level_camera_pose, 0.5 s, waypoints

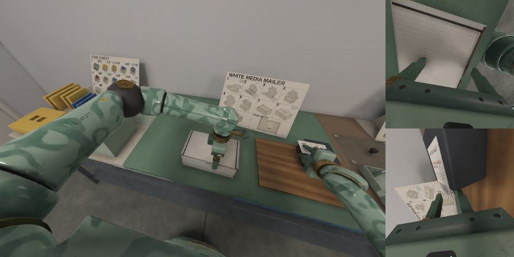R 502 487 331, 24 45 86, -13 89 -44, 36. L 103 479 310, 0 100 1, -26 1 -97, 110. Base. Head 14 46. Camera 1424, 0 72 70, 100 0 0
R626622333524545586487589456036 L526620327500600501474501403110 B500500500 E500500

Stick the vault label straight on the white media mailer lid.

R626622333524545586487589456000 L526621327499600500474500403110 E499500
